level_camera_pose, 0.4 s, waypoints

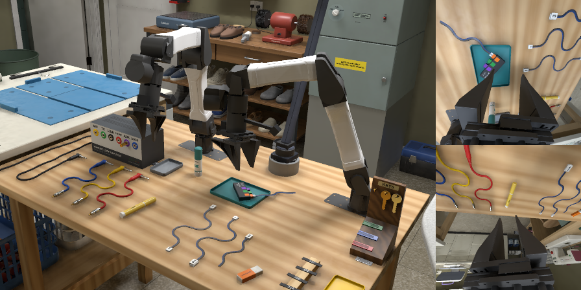R -182 538 1270, -13 93 -33, 97 4 -26, 28. L 90 606 1241, -3 98 -18, -73 -14 -67, 54. Camera 727, 1 40 92, 100 -2 0
R455634568487593467597504474028 L523651560497598482427486433054

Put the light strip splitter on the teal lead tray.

L526651553493599486447485417054
